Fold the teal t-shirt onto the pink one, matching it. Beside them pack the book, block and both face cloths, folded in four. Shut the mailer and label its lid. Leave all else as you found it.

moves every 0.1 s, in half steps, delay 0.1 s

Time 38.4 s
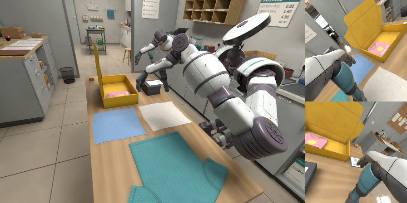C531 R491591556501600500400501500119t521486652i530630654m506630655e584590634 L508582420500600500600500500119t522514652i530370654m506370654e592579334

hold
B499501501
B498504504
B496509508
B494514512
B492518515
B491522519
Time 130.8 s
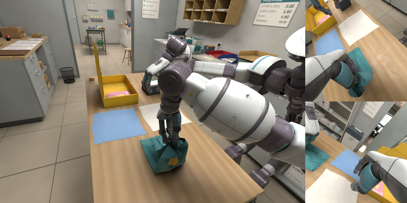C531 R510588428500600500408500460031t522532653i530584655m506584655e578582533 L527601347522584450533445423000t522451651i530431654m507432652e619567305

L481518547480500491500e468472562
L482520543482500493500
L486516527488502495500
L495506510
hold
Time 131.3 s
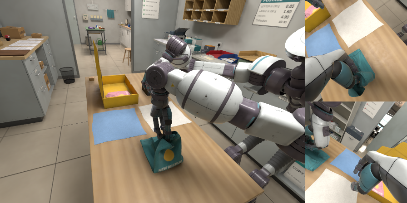C531 R510588429500600500408500460031t522532653i530584655m506584655e578582533 L523605357527574438529433432000t522451651i530431654m507432652e610561321

hold
hold
hold
hold
hold
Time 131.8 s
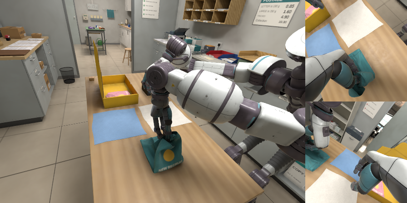C531 R510588428500600500408500460031t522532653i530584655m506584655e578582533 L523605357526574438529433432000t522451651i530431654m507432652e610561321

hold
hold
hold
L493508514
L489516525
L486522531
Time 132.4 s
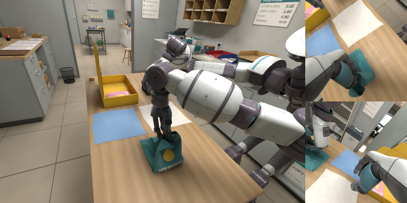C531 R510588428500600500408500460031t522532653i530584655m506584655e578582533 L523605357526574438529433432000t522451651i530431654m507432652e610562321

L486522527
L486522527
L489522525
L489524523502500502500
L489526521504500502500
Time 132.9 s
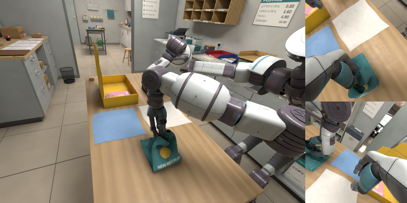C531 R510588428500600500408500460031t522532653i530584655m506584655e578582533 L519612365527574438529433432000t522451651i530431654m507432652e607565329

L491528520504500502500
L491526518504500502500
L493514510
L498504504
hold
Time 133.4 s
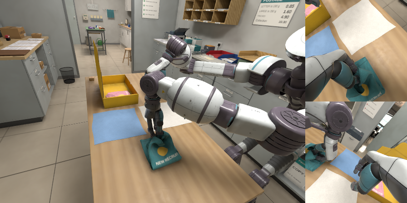C531 R510588428500600500408500460031t522532653i530584655m506584655e578582533 L517618370526576441530435430000t522451651i530431654m507432652e606568332

hold
hold
hold
L500500500506500502500t501485495i500511496m500502500e505494486
L500500500512500505500t501486495i500510496e509498475
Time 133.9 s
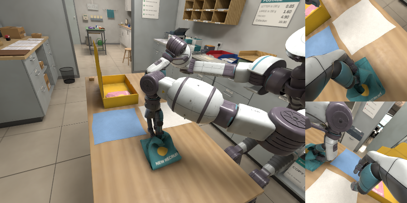C531 R510588428500600500408500460031t522532653i530584655m506584655e578582533 L517618370525577441530436429000t522451651i530431654m506432652e606568332

L500498498514500507500t501491497i500507498m499500500
L500498498514500507500t499500500i500501500m499497501
L500498498512500505500t499508501i500495500m500493501
L500498502512500505500t499507501i500496500m500496501
L500498502514500507500t500509502i500493501m500495501
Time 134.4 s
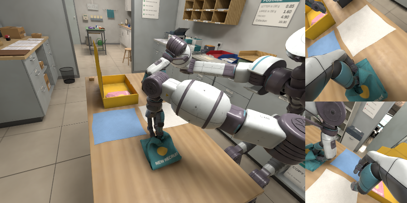C531 R510588428500600500408500460031t522532653i530584655m506584655e578582533 L517618370521584450533446423007t521455652i530428654m506427654e608570326

L500498502514500507500t500504501i500497501m500498500
L498500502514500505500t500505500i500495500m500495500
L498500502514500505500t500504500i500496500m500495500
L498500504522500509500
L498500504527500512500t500502500
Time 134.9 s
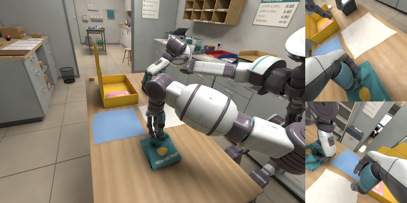C531 R510588428500600500408500460031t522532653i530584655m506584655e578582533 L516618372516591462536459416023t521463653i530421655m506420654e611573320

L498500504531500514500
L496502508533500514500
L493502510533500514500
L493504512533500514500
L493504514533500514500e523546475
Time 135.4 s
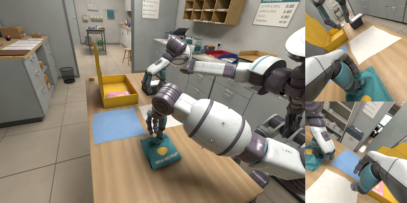C531 R510588428500600500408500460031t522532653i530584655m506584655e578582533 L514618375504599490539490409025t521465653i530420655m506419655e617584310

L493504514529500512500
L493502516520500509500
L491504520512500505500
L489502523506500502500
L489502525504500502500
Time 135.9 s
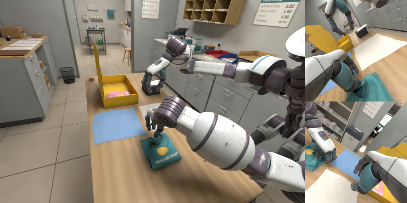C531 R510588428500600500408500460031t522532653i530584655m506584655e578582533 L512619380496599509539510409025t521465653i530420655m506419655e621594307

L489502525504500502500
L489502521504500502500
L493502514
hold
hold
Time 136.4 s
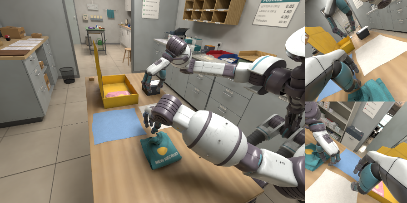C531 R510588428500600500408500460031t522532653i530584655m506584655e578582533 L509619386495599512539514409025t521465653i530420655m506419655e619595311

hold
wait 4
L498476504
L496454508
L498448508
L500456500
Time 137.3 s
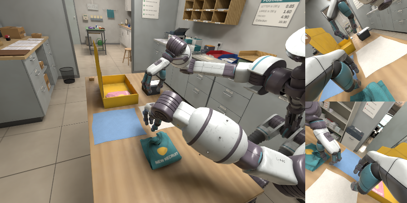C531 R510588428500600500408500460031t522532653i530584655m506584655e578582533 L509614387494599513539514409025t521465653i530420655m506419655e617593312

L505460484502500500500e503476486
L512462467
L521466445504500500500
L530470430504500502500
L533478420
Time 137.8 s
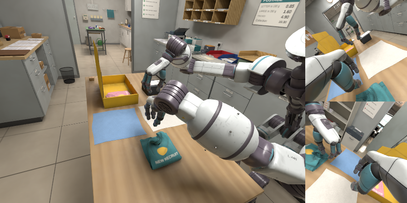C531 R510588428500600500408500460031t522532653i530584655m506584655e578582533 L510604383494599514539515409025t521465653i530420655m506419655e619588307

L535484422504500500500
L532494428e539504452
L528500431502500500500e537504456
L528502433502500500500e536508462
L528508433504500500500e536512464
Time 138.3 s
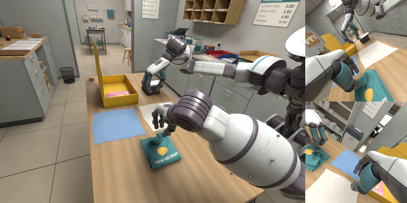C531 R510588428500600500408500460031t522532653i530584655m506584655e578582533 L520600361492598517539518410025t521465653i530420655m506419655e630590294

L530510434
L528514437502502500500
L516510461
L505504486
hold
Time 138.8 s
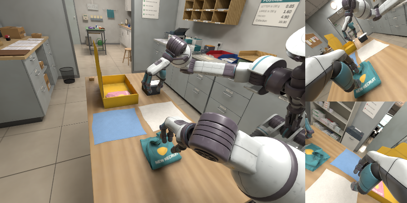C531 R510588428500600500408500460031t522532653i530584655m506584655e579582533 L527602345491598519538521410025t521465653i530420655m506419655e639594285

hold
L498516502498500498500t500501500i500498500m500499500
L498530504496500498500
L498536506496500498500t500504500i500496500m500496500
L498534506496500498500t500501500i500499500m500499500
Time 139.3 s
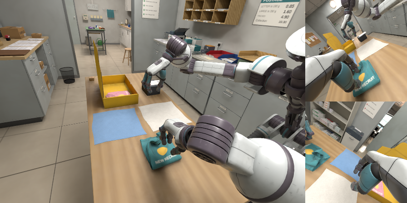C531 R510588428500600500408500460031t522532653i530584655m506584655e579582533 L526606345493598518538519410026t521465653i530419655m506419655e639594286

L498534504496500498500t500504500i500497500m500496500
L498534504496500500500t500501500i500499500m500499500e500506500
L496534506496500500500t500504500i500496500m500496500
L496532506496500498500t501505500i500495500m500496500
L498520504m500496500
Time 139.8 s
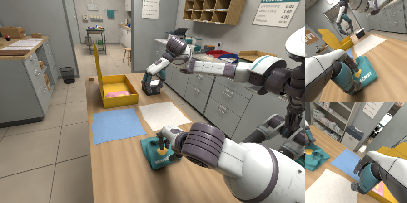C531 R510588428500600500408500460031t522532653i530584655m506584655e578582533 L526615346494599514539515409034t521469653i530415655m506414655e639597287

L500506500498500500500
Lt500501500
hold
L500502500
L500512502
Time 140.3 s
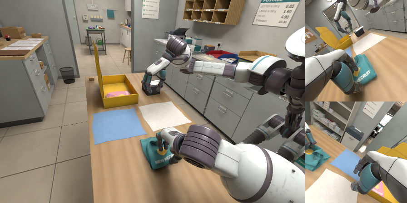C531 R510588428500600500408500460031t522532653i530584655m506584655e578582533 L526617346495599513539514409043t522473653i530411655m506411655e638598287

L502524502
L502526500
L500522498
L500518500
L500516502
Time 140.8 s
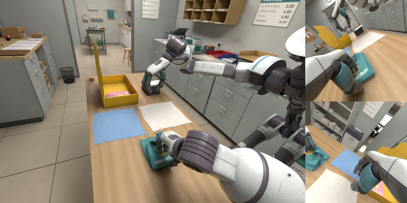C531 R510588428500600500408500460031t522532653i530584655m506584655e578582533 L526622346495599513539514409043t522473653i530411655m506411655e639600287

L500512500
L500510500
L500508500
L500506500
hold
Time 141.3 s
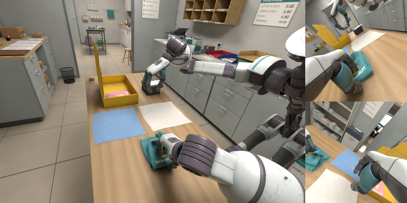C531 R510588428500600500408500460031t522532653i530584655m506584655e578582533 L526625347495599513539514409043t522473653i530410655m506411655e640602288

Li499501500
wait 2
L498504502i500501500
L498504504t500491499i500506499m500503499
L498506504t501482496i500512497m500506498
L498506506t502476494i500515496m500508498
L498502504t502482495i500512497m500508498
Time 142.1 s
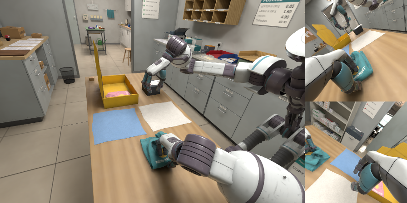C531 R510588428500600500408500460031t522532653i530584655m506584655e578582533 L526626347495599513539514409029t522465652i529417654m506413654e639602288

L498502504i500508498m500506499
L498502504t500495499i500506499m500505500
L498504506t500495499i500507499m500504500
Lt500493499i500508499m501504500
L498504504t501492498i500508498m501504499
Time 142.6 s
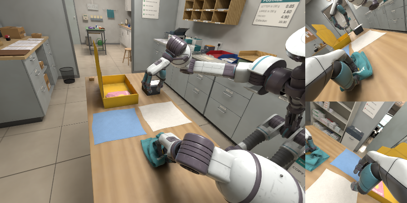C531 R510588428500600500408500460031t522532653i530584655m506584655e578582533 L525626349494599513539514409005t523450648i529427652m506423652e639603289

L498504506t501491498i500509498m500505500
L498506506t501490497i500510497
L498506506t501489497m500504500
L498506504t501488496i500511496m500504499
L498506504
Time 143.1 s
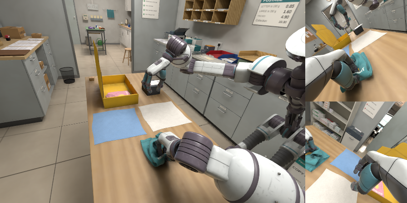C531 R510587428500600500408500460031t522532653i530584655m506584655e578582533 L524626350494599513539514409001t523450650i530428653m506428652e638603289

L498508506i499512496e500496498
Lt501487495
hold
Li500512496m500503500
hold
Li500513496
L498508500t501486495
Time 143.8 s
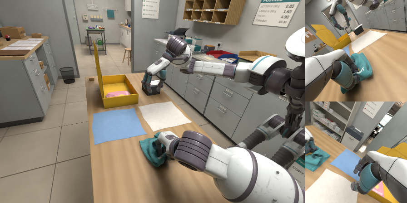C531 R510587428500600500408500460031t522532653i530584655m506584655e578582533 L524626351494599513539514409000t522450650i529428653m506431652e638602289

hold
L498508500t501485495i500513495m500503499
L498506500
L498500502
L498492502t501484494i500514495
L498486504m501503499
L498480504
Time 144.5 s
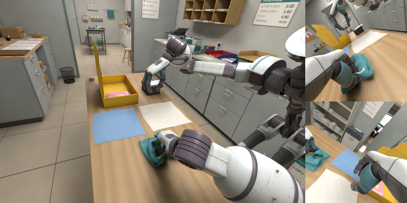C531 R510588428500600500408500460031t522532653i530584655m506584655e578582533 L524625351495599513539514409000t522450651i530429654m506431652e637601289

L498478504m500504499
L500480502
L500480502
L498480502
L498478504
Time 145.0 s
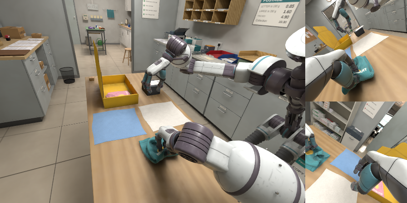C531 R510588428500600500408500460031t522532653i530584655m506584655e578582533 L524619352495599513539514409000t523449651i531429654m506432653e636599290

L498480504
L500488502
hold
hold
hold
hold
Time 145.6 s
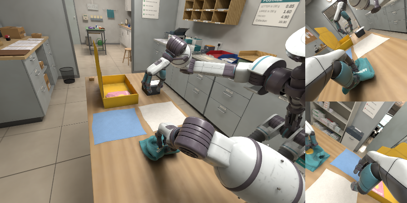C531 R510588428500600500408500460031t522532653i530584655m506584655e578582533 L523616352495599513539514409000t522449651i531429654m506432653e635597290

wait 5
L495484510502500500500
L493468518504500502500
L491462522504500502500
L493464520504500502500e490482505
L493462518504500502500i499515494
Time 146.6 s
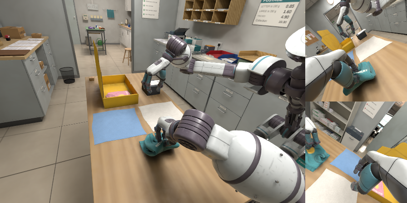C531 R510588428500600500408500460031t522532653i530584655m506584655e578582533 L522610356494599515538516409000t523449651i531429654m506432653e633596292

L491462518504500502500
L491464518504500502500
L493462518506498502500
L493460518506496502500
L493458518506492502500
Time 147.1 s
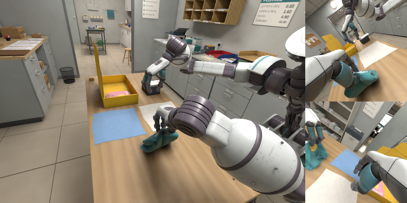C531 R510588428500600500408500460031t522532653i530584655m506584655e578582533 L520600361491598519539521410000t522449651i531429654m506432653e630592294

L493456518506490504500
L493458520506492504500e498484498
L491458518508492502500
L493458516508490502500
L493464512506490504500
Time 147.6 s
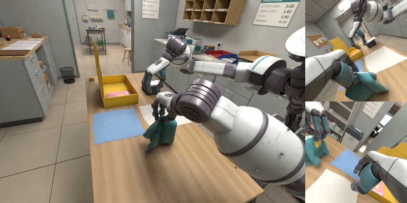C531 R510588428500600500408500460031t522532653i530584655m506584655e578582533 L517588366487596524546527415000t522449651i531429654m506432653e629588294

L496468506506490504500
L498470502506484504500
L500474498504478502500
L500476496502476502500t502484494
L500476496502476504500
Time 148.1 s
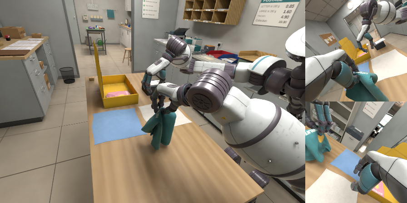C531 R510588428500600500408500460031t522532653i530584655m506584655e578582533 L516580367481595525557532424000t522449651i531429654m506432653e630586292

L498476496502476504500
L498478494502476502500e515482481
L498480494502476502500i499515495
L498480494502476502500
L498484494502476502500m501504498
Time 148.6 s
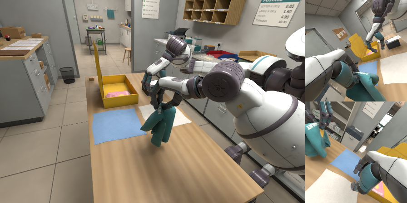C531 R510588428500600500408500460031t522532653i530584655m506584655e579582533 L515574365473594522572534440000t522449651i531429654m506432653e634582287

L496484492502476504500i498515494
L496486492502476504500t502483494
L498486492502476502500
L498488492502476502500
L498490494500476502500i500516494m500505498
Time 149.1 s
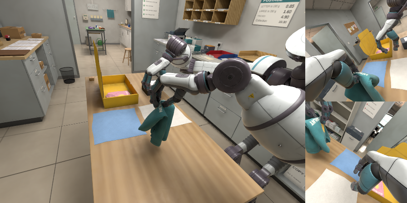C531 R510588428500600500408500460031t522532653i530584655m506584655e579582533 L514570363468593517582537456000t521449651i529429654m506432653e637580284

L498492494500474502500
L498492494500474502500e502486496
L498494494500474502500e500484498
L498492494500474504500
L498494494498474502500
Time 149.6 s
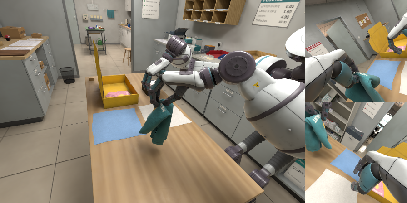C531 R510588428500600500408500460031t522532653i530584655m506584655e578582533 L513567361463592509590539479000t521449651i530429655m506432653e637577283

L498494494498474502500
L498494492500474502500
L498496492500474502500
L498496492498474502500
L498496492498474502500
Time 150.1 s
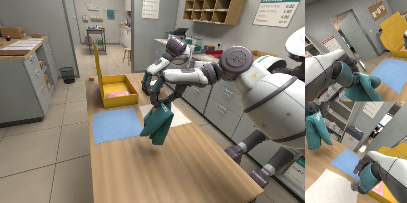C531 R510588428500600500408500460031t522532653i530584655m506584655e578582533 L513566358460592499592540502000t520449651i530430655m506431654e635575285

L498496492500474502500
L498496492500474502500e483484517
L498496492498474500500e483480517
L500498492498474500500e483484517
L500500492498474502500e483488517
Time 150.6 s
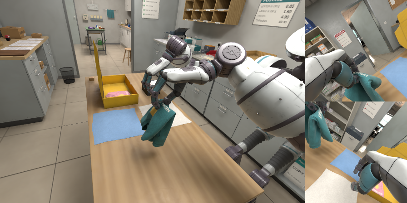C531 R510588428500600500408500460031t522532653i530584655m506584655e579582533 L512565355460591489588541524000t520449651i530430655m506431654e631572289

L498498492498474502500
L498498494500484500500
Lt504482493
L500502500498500500500
hold
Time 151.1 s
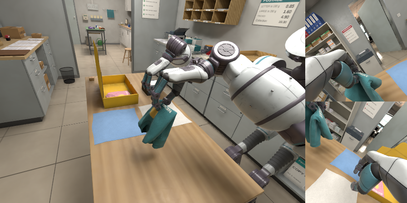C531 R510588428500600500408500460031t522532653i530584655m506584655e578582533 L512565354461591484583542536000t520449651i530430655m506431654e628570292

hold
hold
hold
hold
hold
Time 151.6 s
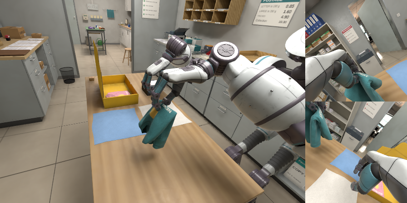C531 R510588428500600500408500460031t522532653i530584655m506584655e578583533 L512565354461590483583543535000t520449651i530430655m506431654e628570292

hold
hold
hold
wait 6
L494488498
L488474495
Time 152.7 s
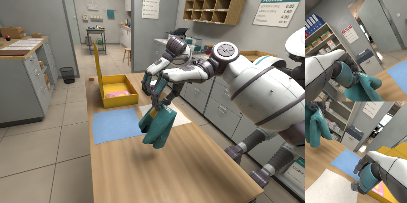C531 R510588428500600500408500460031t522532653i530584655m506584655e578583533 L512565354461590483583543535000t520449651i530430655m506431654e628570292

L484468493
L484472493
L490484495
hold
hold
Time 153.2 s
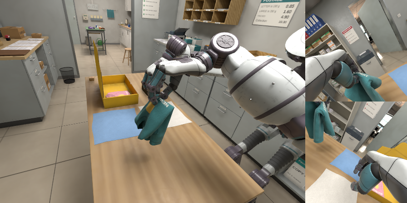C531 R510588428500600500408500460031t522532653i530584655m506584655e578582533 L509559352461591483583542535000t520449651i530430655m506431654e626567294

hold
hold
hold
hold
B500498500
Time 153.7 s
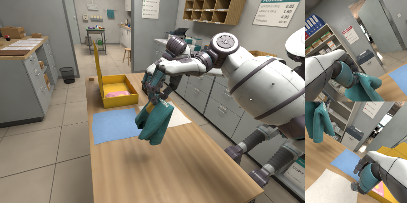C531 R510588428500600500408500460031t522532653i530584655m506584655e578583533 L509559352461590483583543535000t520449651i530430655m506431654e626567294

B500495500
B500491500
B501489500
B501487500
L500500500 B501484500
